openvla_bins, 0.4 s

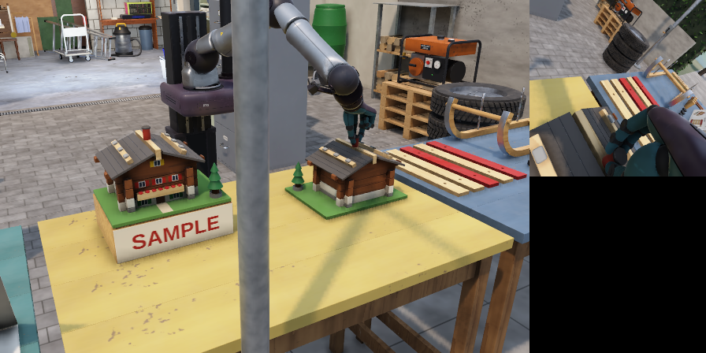R 260 -110 1394, 7 89 46, 53 -42 74, 8, tips 14 36 124, 24 57 124, 6 61 125, -10 43 56, -22 42 51. Base. Camera 616, 0 -92 -38

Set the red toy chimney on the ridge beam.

128 127 128 128 128 128 32 128 110 134 130 138 131 128 140 133 128 128 128 128 128 128 128 128 128
